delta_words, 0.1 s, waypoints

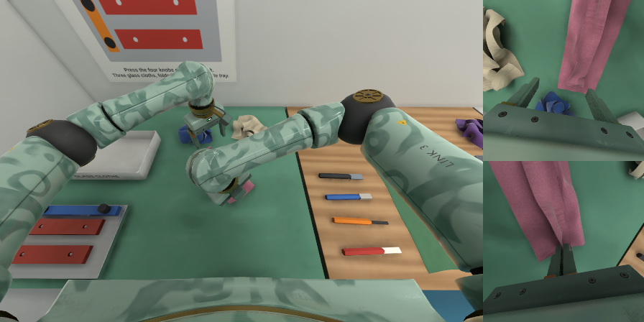R -7 460 210, 25 94 22, 71 -34 62, 2. L -105 413 378, 2 100 1, -76 2 -65, 90. Base. Head 0 55. Camera 1291, 0 82 57, 100 0 0

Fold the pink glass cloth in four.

R right 0 open 3 L right 1 up 2 near 1 tipaway 0 B500500500 E499500
